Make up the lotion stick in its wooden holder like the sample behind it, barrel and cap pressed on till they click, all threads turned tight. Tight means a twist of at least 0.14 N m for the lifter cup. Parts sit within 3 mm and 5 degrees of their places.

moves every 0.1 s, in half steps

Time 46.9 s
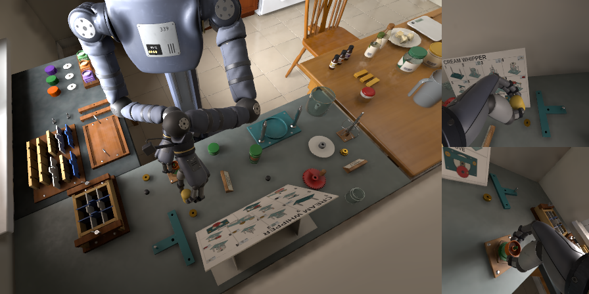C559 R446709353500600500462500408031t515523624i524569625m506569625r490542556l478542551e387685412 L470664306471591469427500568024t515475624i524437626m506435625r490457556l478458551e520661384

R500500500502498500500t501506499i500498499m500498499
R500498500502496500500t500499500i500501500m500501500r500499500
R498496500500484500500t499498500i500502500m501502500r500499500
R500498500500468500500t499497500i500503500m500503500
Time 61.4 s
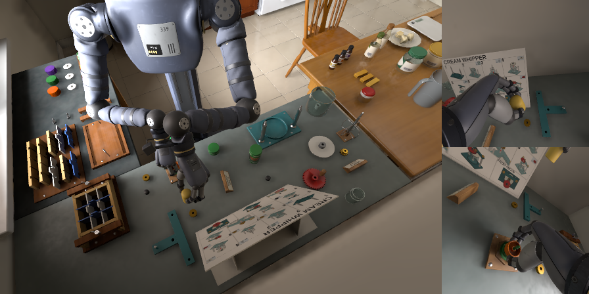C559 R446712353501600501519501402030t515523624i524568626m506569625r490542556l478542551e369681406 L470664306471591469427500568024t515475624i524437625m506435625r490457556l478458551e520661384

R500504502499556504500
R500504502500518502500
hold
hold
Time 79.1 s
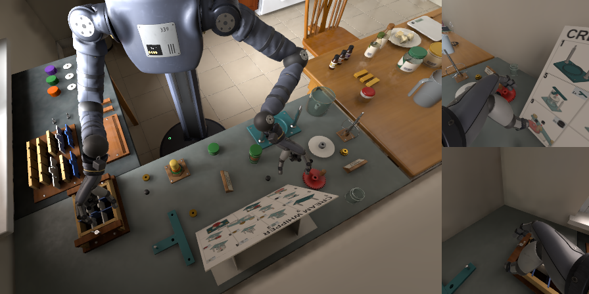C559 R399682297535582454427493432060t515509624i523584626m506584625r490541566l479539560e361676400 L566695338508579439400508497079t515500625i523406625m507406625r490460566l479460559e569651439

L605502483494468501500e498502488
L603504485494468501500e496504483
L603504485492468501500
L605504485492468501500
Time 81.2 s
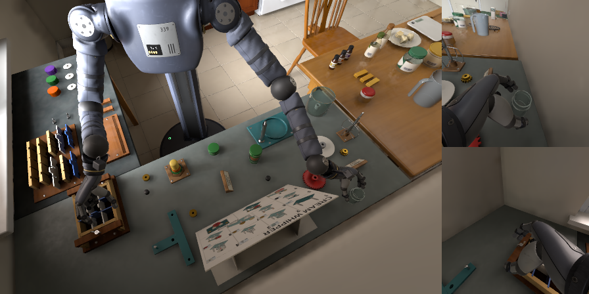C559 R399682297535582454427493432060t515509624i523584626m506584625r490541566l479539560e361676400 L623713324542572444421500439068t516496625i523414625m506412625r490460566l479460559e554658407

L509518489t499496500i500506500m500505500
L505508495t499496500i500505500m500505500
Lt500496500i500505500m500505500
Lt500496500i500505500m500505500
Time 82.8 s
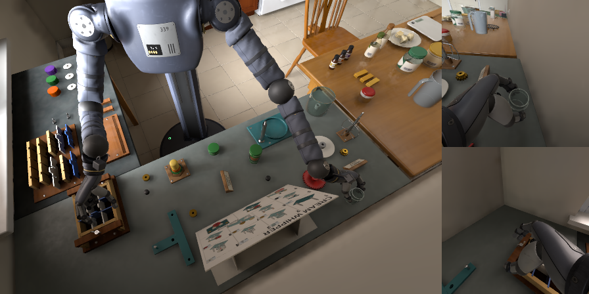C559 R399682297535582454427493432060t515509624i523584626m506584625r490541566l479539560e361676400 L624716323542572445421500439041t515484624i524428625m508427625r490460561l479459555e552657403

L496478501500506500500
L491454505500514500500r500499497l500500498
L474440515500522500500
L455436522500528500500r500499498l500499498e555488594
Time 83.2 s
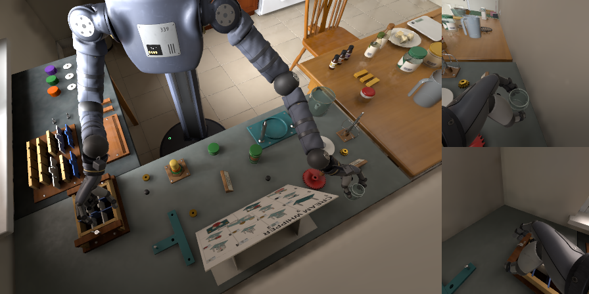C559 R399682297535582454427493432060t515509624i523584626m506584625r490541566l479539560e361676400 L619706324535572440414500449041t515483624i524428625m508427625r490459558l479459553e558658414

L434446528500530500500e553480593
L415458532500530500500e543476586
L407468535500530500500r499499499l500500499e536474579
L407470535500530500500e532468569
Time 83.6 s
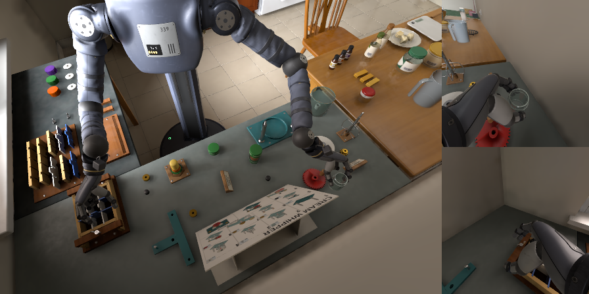C559 R399682297535582454427493432060t515509624i523584626m506584625r490541566l479539560e361676400 L600697331521572434405501470041t515483624i524428625m508427625r490458557l478458551e568653433

L405474536500530502500e527464558
L405474534500528502500r500498499e526460550
L405476532500528500500
L405476530500530500500
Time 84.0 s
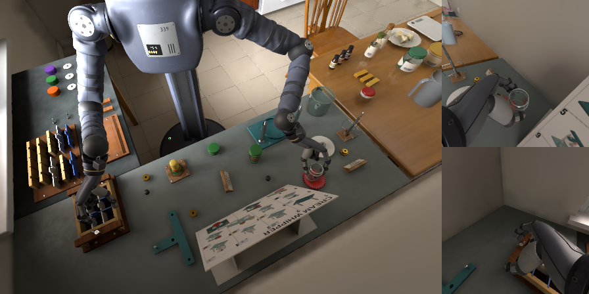C559 R399682297535582454427493432060t515509624i523584626m506584625r490541566l479539560e361676400 L579691339506572431400500491041t515483624i524428625m508427625r490457556l478458551e573645444

L404478528500530500500
L402482526500530502500e512472516
L402484522500530502500e509478509
L401486520500530500500e501494506
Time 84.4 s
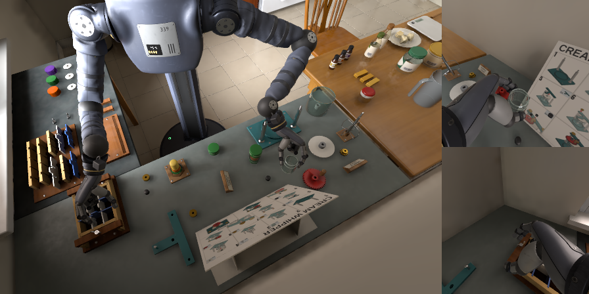C559 R399682297535582454427493432060t515509624i523584626m506584625r490541566l479539560e361676400 L556687344490572431401500514041t515483624i524428625m508427625r490457556l478458551e576639448

L399490519500528500500e496510503
L399492517500528500500e492518499
L400492513500530500500e488526497
L398494511500530502500e483534494
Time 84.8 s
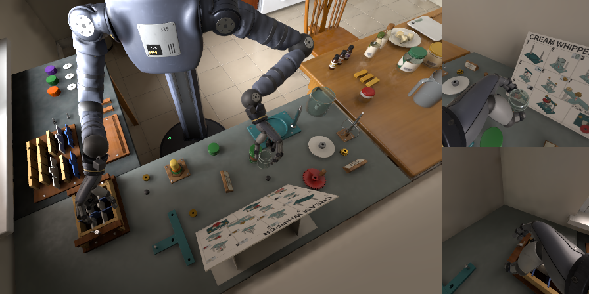C559 R399682297535582454427493432060t515509624i523584626m506584625r490541566l479539560e361676400 L533685348476572435407500535041t515483624i524428625m508427625r490457556l478458551e574643448

L396496509500530502500e477542489
L396498507500530500500t507448476e473546487
L398500507500528500500e470548482
L399500505498528500500e466548480
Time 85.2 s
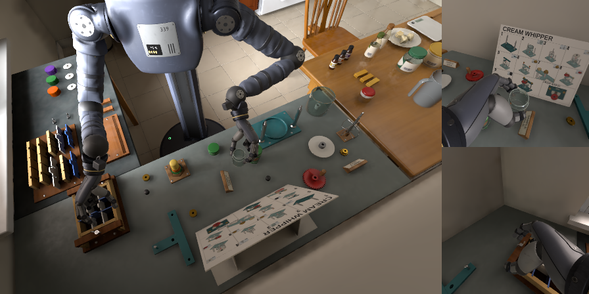C559 R399682297535582454427493432060t515509624i523584626m506584625r490541566l479539560e361676400 L512685349464572441415500553041t516483624i524427625m508427625r490457556l478458551e568654445

L397500505500530502500e463548477
L397500505500530502500e461546473
L396502507500528500500e458544468
L396500507500528500500e454544466
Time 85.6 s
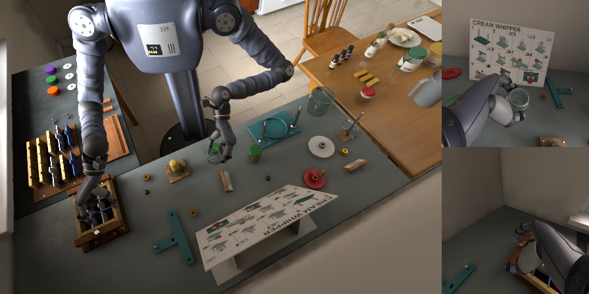C559 R399682297535582454427493432060t515509624i523584626m506584625r490541566l479539560e361676400 L486685351450572451430500572041t516483624i524427625m508427625r490457556l478458551e559664439

L397500505500528500500e450542465
L397498505500528502500e446538461
L397496505500526502500e443536458
L396496507500524500500e437534458
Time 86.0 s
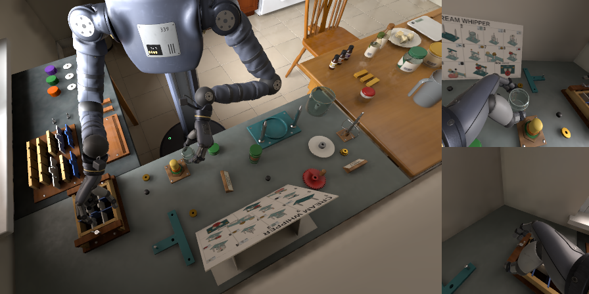C559 R399682297535582454427493432060t515509624i523584626m506584625r490541566l479539560e361676400 L462685352441572462446500584041t516483624i524427625m508427625r490457556l478458551e547674430

L404504506500522500500e442528464
L415516505500522500500e453518472
L445528503500518500500
L478534501500514502500
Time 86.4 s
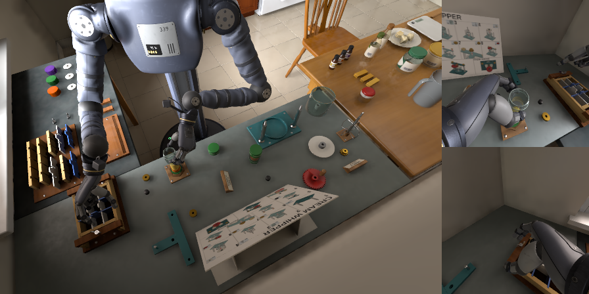C559 R399682297535582454427493432060t515509624i523584626m506584625r490541566l479539560e361676400 L446689353437572471459501591041t516483624i524427625m508427625r490457556l478458551e536678424

L496526501
hold
hold
hold
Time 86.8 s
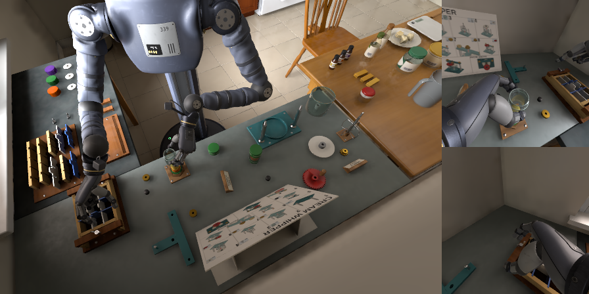C559 R399682297535582454427493432060t515509624i523584626m506584625r490541566l479539560e361676400 L446691353436571473461500592041t516483624i524427625m508427625r490457556l478458551e538678425

L502506498502500496500
L504514497503500492500
L502528496
L500540498
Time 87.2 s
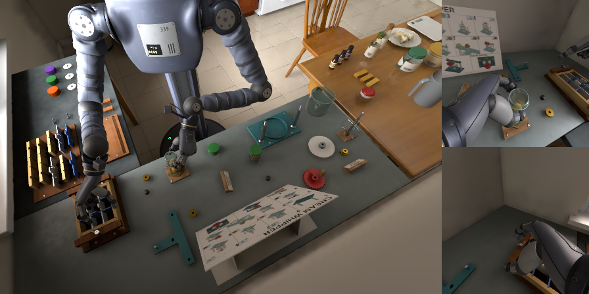C559 R399682297535582454427493432060t515509624i523584626m506584625r490541566l479539560e361676400 L447696353438574474461500592041t516483624i524427625m508427625r490457556l478458551e537678425

L500542500
L500538502e503500508
L500530500
L500524500
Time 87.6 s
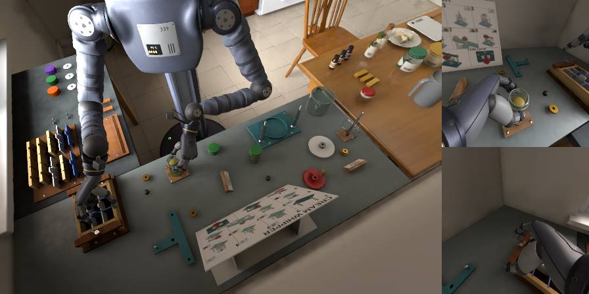C559 R399682297535582454427493432060t515509624i523584626m506584625r490541566l479539560e361675400 L447704353438574474461500592041t516483624i524427625m508427625r490457556l478458551e537678427

L500522500
L500522500
L500516500
L500510500
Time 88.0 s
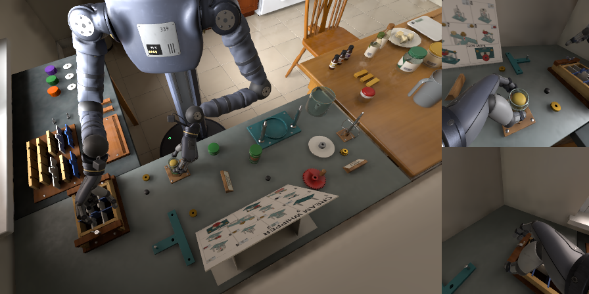C559 R399682297535582454427493432060t515509624i523584626m506584625r490541566l479539560e361675400 L447708353438574474461500592041t516483624i524427625m508427625r490457556l478458551e537679429

L500506500
hold
hold
L502514500
L502524502
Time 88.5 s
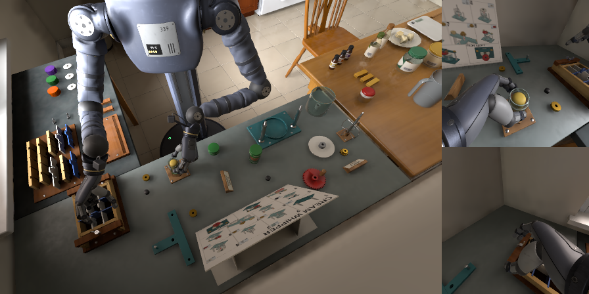C559 R399682297535582454427493432060t515509624i523584626m506584625r490541566l479539560e361675400 L447709352438574473461501592041t518483624i524427625m508427625r490457556l478458551e537679429

L502530502
L502538502t501449477
L500542502t501448477m497527489
L500546502
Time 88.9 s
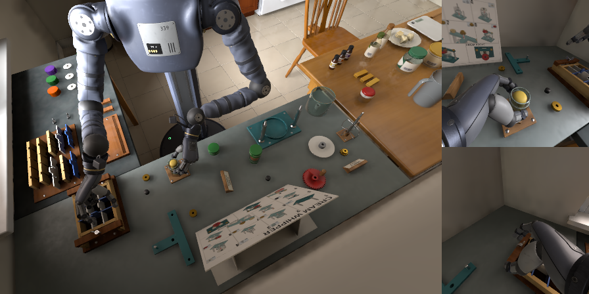C559 R399682298535581454427493432060t515509624i523584626m506584625r490541566l479539560e361675400 L447710352437572472461502592041t521483624i524427625m507427624r490457556l478458551e536679431

hold
hold
L500530500e499502494
L500518500
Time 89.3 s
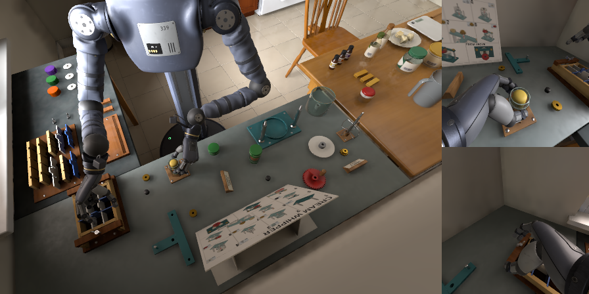C559 R399682298535581454427493432060t515509624i523584626m506584625r490541566l479539560e361676400 L447711353437572472462503592041t521483624i524427625m506428624r490457556l478458551e537679430

L500510500
L500502500
L500502502
hold
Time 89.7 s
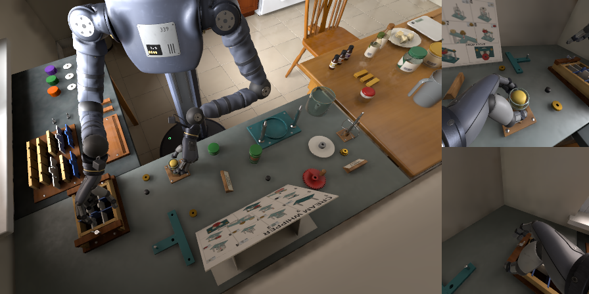C559 R399682297535582454427493432060t515509624i523584626m506584625r490541566l479539560e361676400 L447710353438574473461501592041t519483624i523427625m505427625r490457556l478458551e537679430

hold
L500500500500500500500
hold
hold
hold
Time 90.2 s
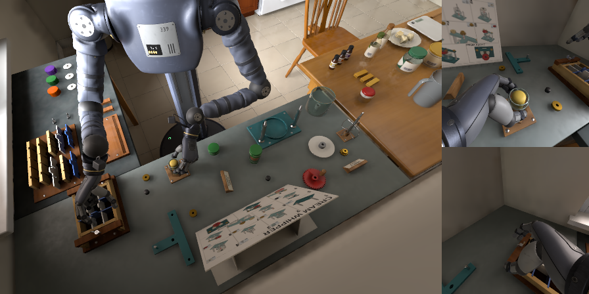C559 R399682297535582454427493432060t515509624i523584626m506584625r490541566l479539560e361676400 L447710353438574473461501592041t519483624i523427625m505427625r490457556l478458551e537679430

R518500518500492498500t500493500i500507500m500507500 L500502500t502466490i499518496m501517494
R535498539500484498500t500489500i500511500m500511500 L500504500502498500500t500494499i500503499m500503499
R553496555501478496500 L502504502t500501500i500499500m500499500
R564496567501474494500m500505500 L502502502502498500500t500502500i499497500m499498500
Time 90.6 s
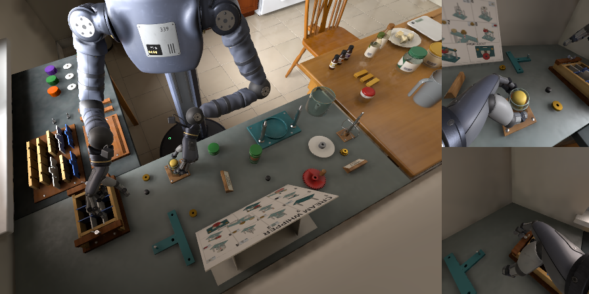C559 R408681307542581459436495424080t515499624i523594626m506594625r490541566l479539560e360677404 L447710353438574473460501592046t519486624i524425625m505425625r490457556l478458551e536680430

R571498574501470494500e488510533 Lt500502499i499496500m499497500
R575498576501470494500e488508531 L500500500500496500500t499505499i500494500m500494500r500501501l500501501
R575502578501468494500 L498498500t497512499i500487500m501486500r500501502
R575506578501468494500 L500494500t497512500i501487500m501487500r500502506l501502505
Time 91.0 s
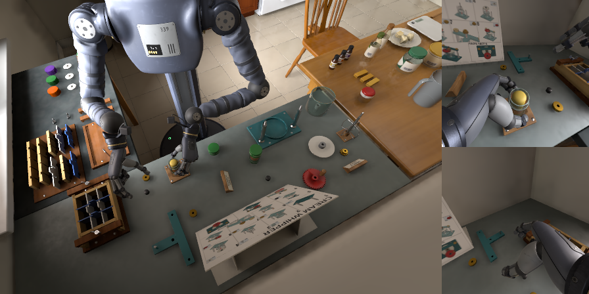C559 R425681324554579471455497411082t515498624i523595626m506595625r490541566l479539560e358679411 L447710353439574472458500591065t517495623i523415625m505415625r490458557l478459552e535680430

R573510576501468492500 L512480503500502500500t498506501i500492500r500501504l501501504
R575514574501468492500 L525462507500506500500r500501506
R573518574501468494500e497506524 L544446502500504500500t499498500m501499500r500501505l501501503
R573522574501468494500e497504522 L560440491500496500500t499498500r500502503
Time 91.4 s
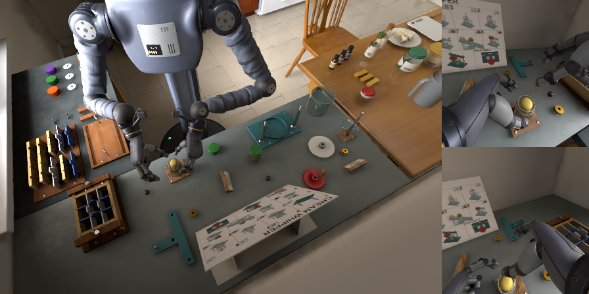C559 R442685341563576485478499402082t515498624i523595626m506595625r490541566l479539560e358681418 L454701353438574473460500592073t515497624i523410625m506410625r490460564l479461557e542677430

R571530574503470494500e501506524 L573460467500488500500r500500502l500501502
R572534572501470494500e503506523 L581486446500484500500r500500501l500500502
R572538570501468492500 L586498438500484500500
R570542569501468492500 L587500436500484500500e537468491
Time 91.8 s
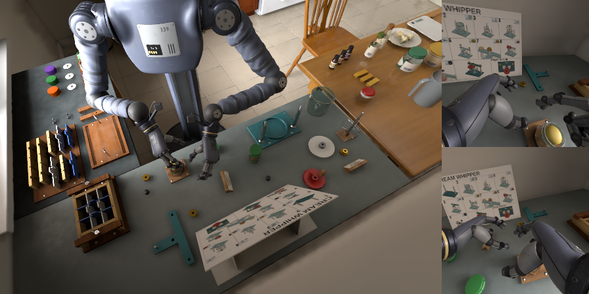C559 R458692358569573501501501400082t515498624i523595626m506595625r490541566l479539560e359683423 L472697342442574466450500586072t515497624i523410625m507410625r490460566l479461559e551670429

R570544569501470494500 L587500436500482500500e532468488
R568544567501470494500 L586500438500482500500e526474489
R563552556501470494500 L582500442500482500500e521478491
R553560543501472494500 L575500447500484500500
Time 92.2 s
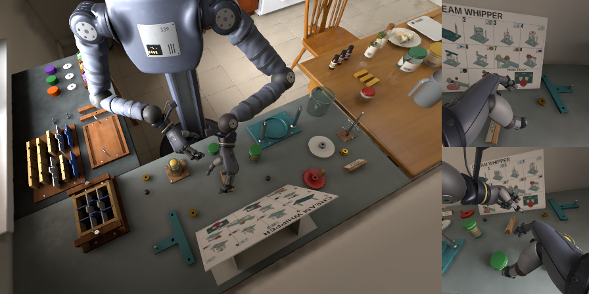C559 R472703373569570518524500403082t515498624i523595626m506595625r490541566l479539560e361684424 L491697328447574459439500579072t515497624i523410625m507410625r490460566l479461559e558664426

R537554525501478496500 L558500457500488500500
R521542511501484496500 L540500471500492498500
R510522503 L518500486
L504498497498498500500
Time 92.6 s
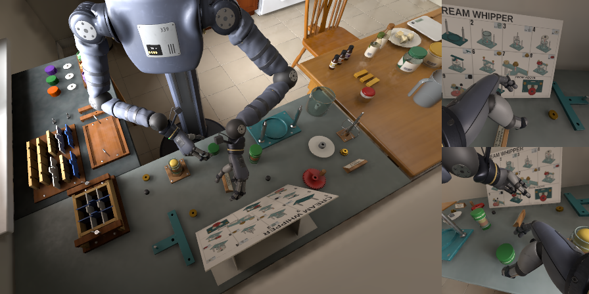C559 R477711375569568524533500406082t515498624i523595626m506595625r490541566l479539560e362683421 L499697323449574456435500576072t515497624i523410625m507410625r490460566l479461559e559661425

R498500500
hold
hold
hold
L498502500
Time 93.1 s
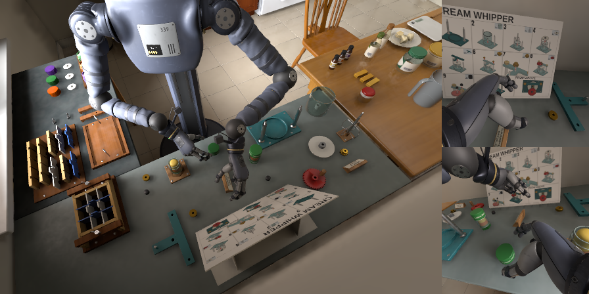C559 R476711375569568524533500406082t515498624i523595626m506595625r490541566l479539560e362683421 L499697323449574455435501576072t515497624i523410625m507410625r490460566l479461559e559662425

hold
hold
hold
R511514505t500506500i500496500m500495500
R523528509
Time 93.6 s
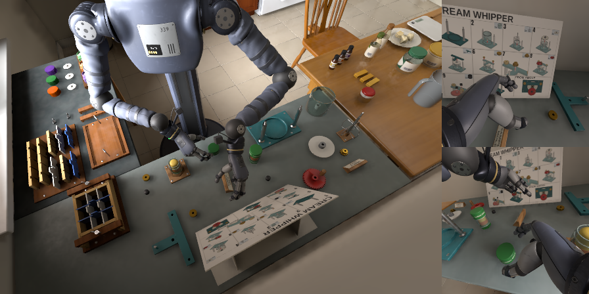C559 R478713376569568524533500406076t515501624i523593626m506592625r490541566l479539560e363684421 L499697323449574455435501576072t515497624i523410625m507410625r490460566l479461559e559662425

R529534512t500506500i500496500m500495500
R527534511t500506500i500496500m500495500
R521526509t500505500i500496500m500495500
R516518504t500505500i500496500m500495500
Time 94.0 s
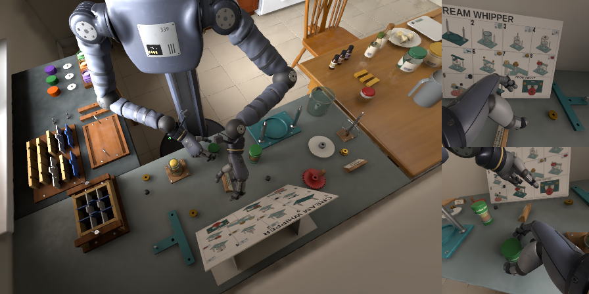C559 R484719378569568524533500406064t515508624i523588626m506586625r490541566l479539560e368686424 L499697323449574455435501576072t515497624i523410625m507410625r490460566l479461559e559662425

R508510501t500505500i500496500m500495500
Rt500505500i500496500m500495500
Rt500504500i500496500m500495500
Rt500504500i500496500m500495500
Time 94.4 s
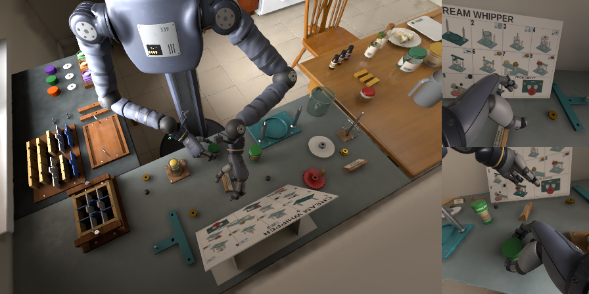C559 R484720378569568524533500406053t515513624i523583626m506580625r490541566l479539560e370686424 L499697323449574455435501576072t515497624i523410625m507410625r490460566l479461559e559662425

Rt500504500i500496500m500495500
Rt500504500i500496500m500495500
Rt500499500i500495500m500500499
Ri500495500m500501500
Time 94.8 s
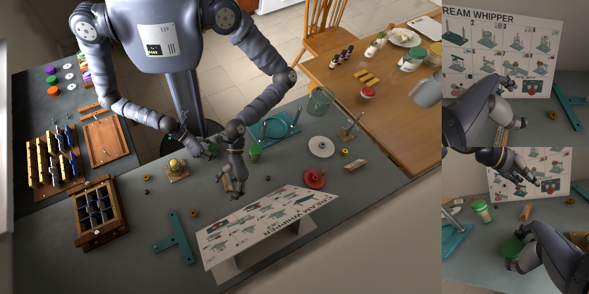C559 R484720378569568524533500406049t515513624i523578626m506578625r490541566l479539560e370686424 L499697323449574455435501576072t515497624i523410625m507410625r490460566l479461559e559662425

Ri500494500
Rt501521497i500492499m500490498r500500499l500500499
Rt504542488i499483496m499480494r500500497l501500497
Rt506554477i498475492m499475490
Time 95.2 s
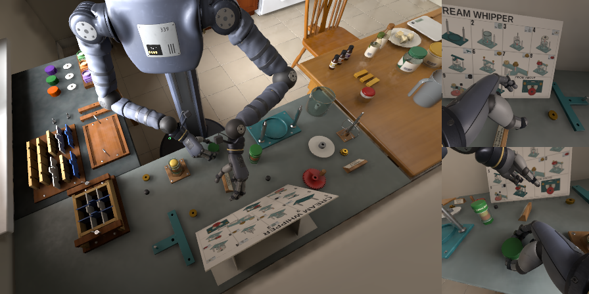C559 R484720378569568524533500406045t515517624i524576626m506576625r490541564l479539558e370686424 L499697323449574455435501576072t515497624i523410625m507410625r490460566l479461559e559662425

Rt506552478i497473492m499475490r500500497l501501497
Rt506552477i497471491m499472490r499500497l501500497
R500496500
R498476500500504500500t506552476r500500497l500500498
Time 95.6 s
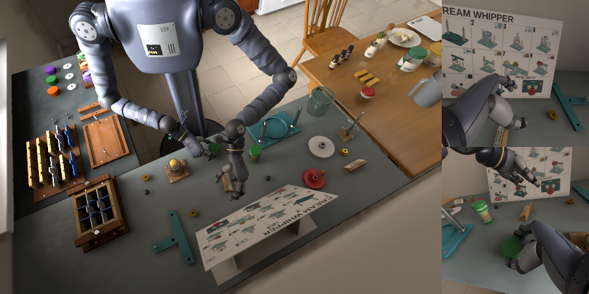C559 R484719378569568524533500406044t515517624i524576625m505575625r490540561l479539555e370686424 L499697323449574455435501576072t515497624i523410625m507410625r490460566l479461559e559662425

R492452497500510500500
R481430492500514500500r500501497l500500498e497502520
R468416482500518500500e492500515
R451418472500520500500i496471491l500501498e485496510
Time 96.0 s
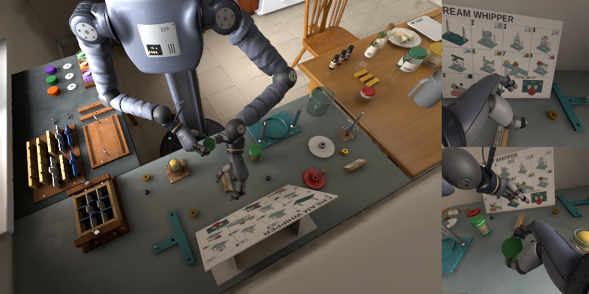C559 R479703375571568516521500402044t515517624i524576625m505576625r490541558l479539552e369687428 L499697323449574455435501576072t515497624i523410625m507410625r490460566l479461559e559662425

R438426464500520500500
R427440456500520500500m501473489r500501499
R421452452500520500500
R416468449500518500500r500501499l500501499
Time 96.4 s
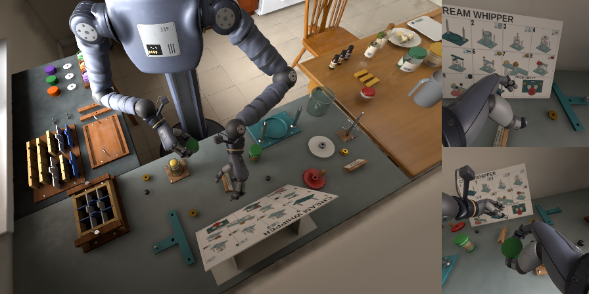C559 R462691364573568504506500400044t515517624i523576625m507576625r490542557l479541551e362685429 L499697323449574455435501576072t515497624i523410625m507410625r490460566l479461559e559662425

R414482447500516500500
R418498449500516500500e444478497
R429512457500516500500e455480504
R457528474500512500500
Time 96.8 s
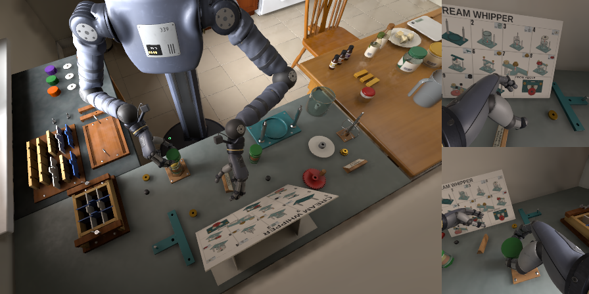C559 R446691354573568496494500400044t515517624i523576625m507576625r490542556l478541551e351680428 L499697323449574455435501576072t515497624i523410625m507410625r490460566l479461559e559662425

R483534490500510500500
R496524499
hold
hold
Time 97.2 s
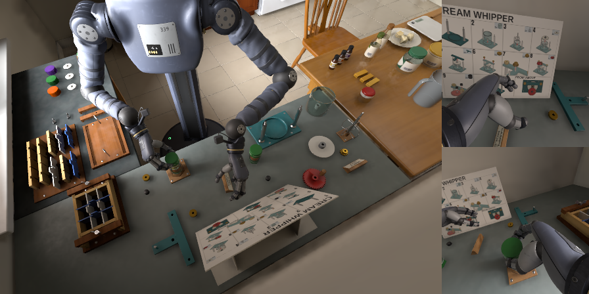C559 R445695353573568494491500400044t515517624i523576625m507576625r490542556l478541551e351680432 L499697323449574455435501576072t515497624i523410625m507410625r490460566l479461559e559662425

hold
R500506498499500504500
R500510498501500506500
R500516498
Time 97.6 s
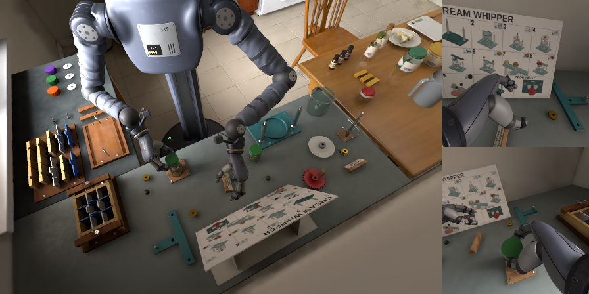C559 R445697353571570494491500400044t515517624i523576625m507576625r490542556l478541551e352681431 L499697323449574455435501576072t515497624i523410625m507410625r490460566l479461559e559662425

R500520500500500502500
R500520502
R498518502
R500520500
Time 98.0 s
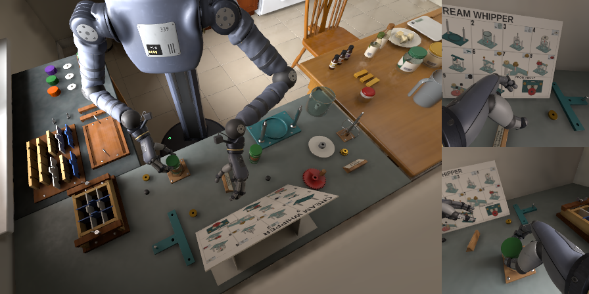C559 R444701353570571494491500400044t517517624i523576625m507575625r490542556l478541551e352681432 L499697323449574455435501576072t515497624i523410625m507410625r490460566l479461559e559662425

R502514498
R500506500
hold
hold
hold
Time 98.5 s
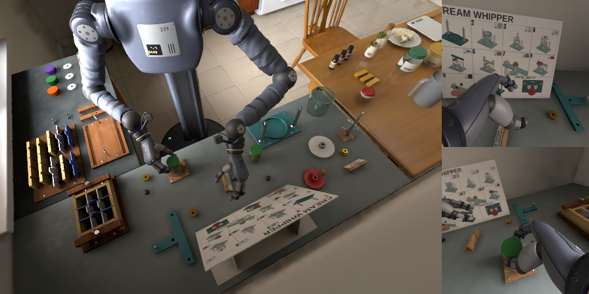C559 R445702353571570494491500400044t517517624i523576625m507575625r490542556l478541551e352681433 L499697323449574455435501576072t515497624i523410625m507410625r490460566l479461559e559662425

R500508500
R500516500
R500524500
R500532500t502553476m498474490r499501500
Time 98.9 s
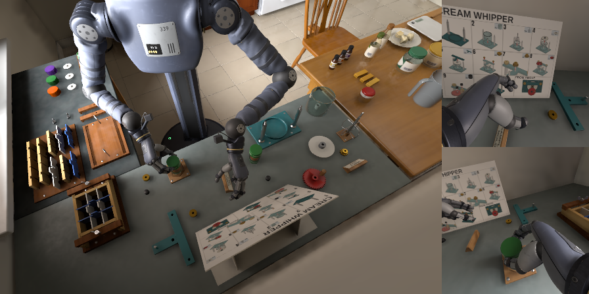C559 R444703353571570493491499400044t519517624i524576625m507575625r490542556l478541551e352681433 L499697323449574455435501576072t515497624i523410625m507410625r490460566l479461559e559662425

R500538500t503553476
R500542500 L501502496502500500500
R500544500
R502540500
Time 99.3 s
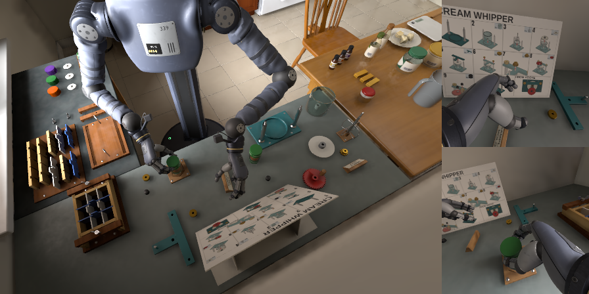C559 R444703353572569492492497400043t521516625i524575625m507574624r489543556l478541551e352681434 L498697323449574456435500576072t515497624i523410625m507410625r490460566l479461559e559662425

R502530500
R502520500
R502510500
R502504500
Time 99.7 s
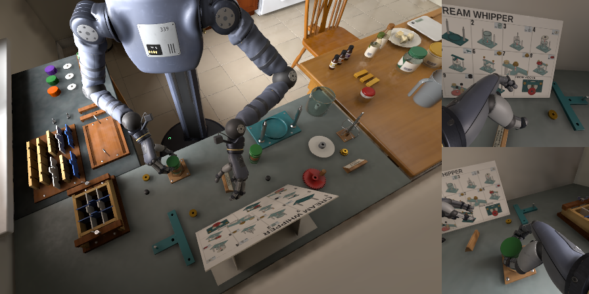C559 R444703353571570493491499400043t519516625i523575625m506574624r489543556l478541551e352681434 L499697323449574456435500576072t515497624i523410625m507410625r490460566l479461559e559662425

R502504500
hold
hold
R500500500500500500500
hold
